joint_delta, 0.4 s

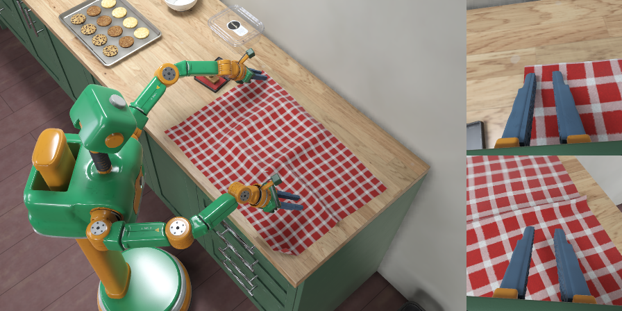R joints 94 3 -88 49 -118 49 39, 618 14 964, 76 25 -61, 31 -95 -1, 24. L joints -53 119 23 56 -89 33 45, 477 567 926, 54 51 -67, 68 -73 0, 20. Torso joints 714. Camera 519 -808 2439, -6 55 -83, 100 8 -2

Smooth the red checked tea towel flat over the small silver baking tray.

R573530515463569713539492 L481502509484519500484501
